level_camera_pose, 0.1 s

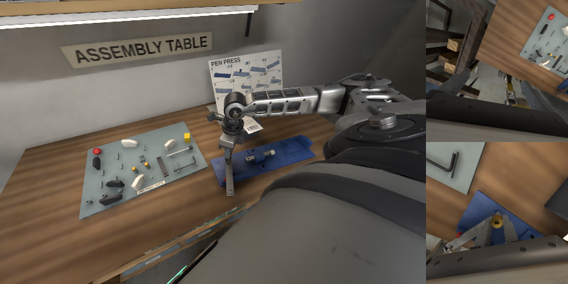R 61 435 338, 0 100 -1, 39 1 92, 24. L -530 94 10, 0 100 0, 79 0 62, 110. Base. Head -38 48. Camera 1344, 0 74 67, 100 0 0
R515609334500600499539501592024 L368524252500600500579500562110 B500500500 E500500

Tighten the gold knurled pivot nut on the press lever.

R515609334499600498577502564000
